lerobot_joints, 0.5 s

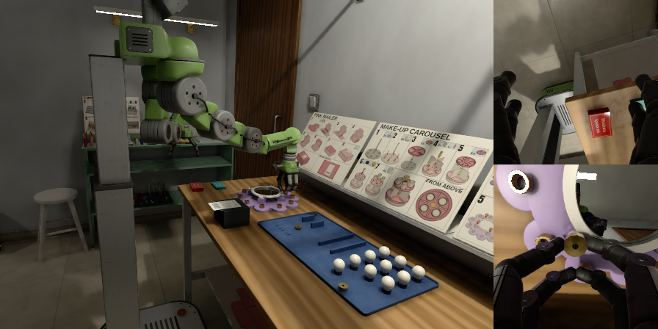R joints -24 55 1 37 143 113 73, 633 46 65, 0 0 -100, -6 100 0, 20, tips 19 -18 147, 18 18 146, -18 6 142, -18 -6 142. L joints 63 -19 87 46 118 150 -142, 269 564 151, 0 0 -100, 95 -31 0, 126, tips 18 74 147, 18 -74 147, -18 -74 147, -18 74 147. Torso joints 697. Base. Camera -130 -1120 539, 41 88 -25, 91 -42 4
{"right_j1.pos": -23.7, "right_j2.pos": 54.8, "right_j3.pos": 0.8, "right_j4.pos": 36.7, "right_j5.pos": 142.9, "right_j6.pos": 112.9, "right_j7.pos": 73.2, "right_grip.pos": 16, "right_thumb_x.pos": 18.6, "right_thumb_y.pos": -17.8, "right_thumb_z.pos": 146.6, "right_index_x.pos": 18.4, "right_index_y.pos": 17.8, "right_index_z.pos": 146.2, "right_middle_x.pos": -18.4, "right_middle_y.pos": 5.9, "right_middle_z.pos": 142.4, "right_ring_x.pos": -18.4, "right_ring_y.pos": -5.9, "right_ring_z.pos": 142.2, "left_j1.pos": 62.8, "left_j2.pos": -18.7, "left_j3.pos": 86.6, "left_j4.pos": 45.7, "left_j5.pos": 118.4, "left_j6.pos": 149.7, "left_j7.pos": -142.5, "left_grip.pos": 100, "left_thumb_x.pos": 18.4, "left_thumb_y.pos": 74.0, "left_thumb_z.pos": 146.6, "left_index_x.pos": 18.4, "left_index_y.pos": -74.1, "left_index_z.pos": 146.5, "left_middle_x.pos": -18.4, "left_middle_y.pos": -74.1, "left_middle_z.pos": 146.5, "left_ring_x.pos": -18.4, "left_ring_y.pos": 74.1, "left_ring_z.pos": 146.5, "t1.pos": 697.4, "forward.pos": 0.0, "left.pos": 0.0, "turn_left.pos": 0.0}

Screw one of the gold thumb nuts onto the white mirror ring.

{"right_j1.pos": -22.5, "right_j2.pos": 49.6, "right_j3.pos": 1.4, "right_j4.pos": 46.1, "right_j5.pos": 139.2, "right_j6.pos": 120.1, "right_j7.pos": 136.9, "right_grip.pos": 4, "right_thumb_x.pos": 18.6, "right_thumb_y.pos": -5.1, "right_thumb_z.pos": 142.0, "right_index_x.pos": 18.4, "right_index_y.pos": 2.7, "right_index_z.pos": 140.3, "right_middle_x.pos": -18.4, "right_middle_y.pos": 2.0, "right_middle_z.pos": 140.9, "right_ring_x.pos": -18.4, "right_ring_y.pos": -2.1, "right_ring_z.pos": 140.8, "left_j1.pos": 62.7, "left_j2.pos": -18.6, "left_j3.pos": 86.5, "left_j4.pos": 45.6, "left_j5.pos": 118.4, "left_j6.pos": 149.6, "left_j7.pos": -142.4, "left_grip.pos": 100, "left_thumb_x.pos": 18.4, "left_thumb_y.pos": 74.0, "left_thumb_z.pos": 146.6, "left_index_x.pos": 18.4, "left_index_y.pos": -74.1, "left_index_z.pos": 146.5, "left_middle_x.pos": -18.4, "left_middle_y.pos": -74.1, "left_middle_z.pos": 146.5, "left_ring_x.pos": -18.4, "left_ring_y.pos": 74.1, "left_ring_z.pos": 146.5, "t1.pos": 697.4, "forward.pos": 0.0, "left.pos": 0.1, "turn_left.pos": 0.0}
